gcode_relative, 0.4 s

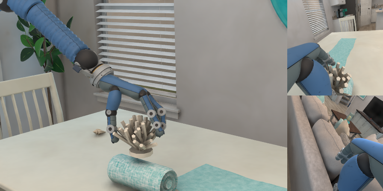R 629 104 293, 0 0 -100, 100 0 0, 154, tips 26 -17 196, 37 167 199, 7 168 200, -22 168 194. L 575 1142 202, 39 9 -92, -12 -98 -15, 123, tips 26 -8 198, 38 -162 200, 5 -151 200, -22 -152 194. Camera 2026 1188 678, -97 -1 -23, 0 100 -4

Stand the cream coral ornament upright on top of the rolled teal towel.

T1 G91 G1 X0.1 Y-0.4 Z0.0
T2 G91 G1 X1.2 Y-0.2 Z-0.5 A0.0 B0.0 C0.0 S108.5
